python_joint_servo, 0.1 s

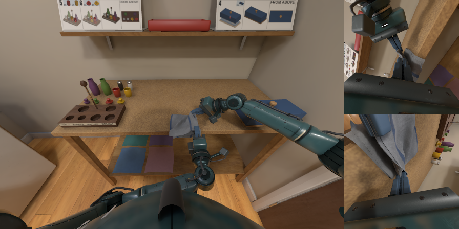R joints 60 46 -65 94 85 -44 -132, 573 -117 82, 43 64 -63, 1 70 72, 2. L joints 24 -5 -73 90 -65 -75 -2, 465 -113 70, 100 -4 0, -1 -16 -99, 3. Torso joints 295. Base. Head 0 41. Camera 113 0 471, 75 0 -66, 0 -100 0
right.servo_j([1.039, 0.807, -1.132, 1.642, 1.480, -0.776, -2.306])
right.gripper.move(0.002)
left.servo_j([0.422, -0.086, -1.283, 1.567, -1.130, -1.304, -0.034])
left.gripper.move(0.003)
torso.move(0.295)
base.move(0.000, 0.000, 0.000)
head.move(-0.001, 0.720)

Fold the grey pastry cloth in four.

right.servo_j([1.031, 0.812, -1.152, 1.622, 1.513, -0.742, -2.345])
right.gripper.move(0.000)
left.servo_j([0.428, -0.098, -1.300, 1.523, -1.136, -1.316, -0.085])
left.gripper.move(0.000)
torso.move(0.296)
head.move(0.001, 0.720)
